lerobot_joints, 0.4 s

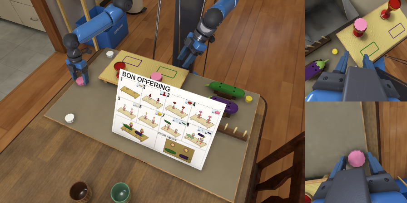R joints 22 11 74 4 -75 -22, 506 -370 753, 17 0 -99, 0 -100 0, 67. L joints -4 -34 135 20 -79 -41, 309 127 903, 36 -35 -86, -70 -71 0, 46. Torso joints 726. Base. Camera 1035 345 1595, -53 -28 -80, -44 90 -3
{"right_j1.pos": 21.7, "right_j2.pos": 10.8, "right_j3.pos": 73.7, "right_j4.pos": 3.8, "right_j5.pos": -75.3, "right_j6.pos": -22.2, "right_grip.pos": 71, "left_j1.pos": -3.6, "left_j2.pos": -33.5, "left_j3.pos": 135.5, "left_j4.pos": 19.7, "left_j5.pos": -78.8, "left_j6.pos": -40.8, "left_grip.pos": 49, "t1.pos": 725.9, "forward.pos": 0.0, "left.pos": 0.0, "turn_left.pos": 0.0}

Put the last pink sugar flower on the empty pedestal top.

{"right_j1.pos": 21.8, "right_j2.pos": 10.7, "right_j3.pos": 73.3, "right_j4.pos": 3.9, "right_j5.pos": -74.6, "right_j6.pos": -22.2, "right_grip.pos": 50, "left_j1.pos": -3.6, "left_j2.pos": -33.5, "left_j3.pos": 135.4, "left_j4.pos": 19.7, "left_j5.pos": -78.8, "left_j6.pos": -40.8, "left_grip.pos": 49, "t1.pos": 725.8, "forward.pos": 0.0, "left.pos": -0.1, "turn_left.pos": 0.0}
